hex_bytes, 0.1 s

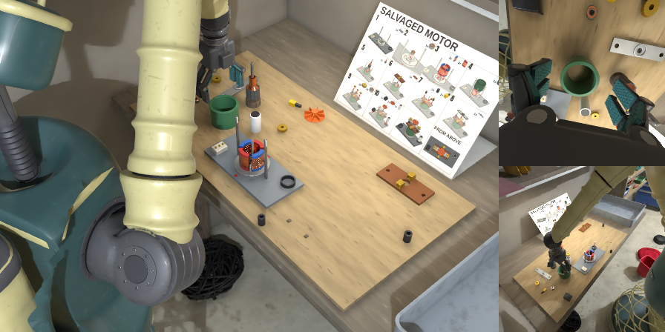R -107 954 1274, 1 100 -1, 79 0 62, 100. Base. Camera 1068, -2 70 71, 100 3 0

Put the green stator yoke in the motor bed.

7E17FA82E8008008001B9800800800
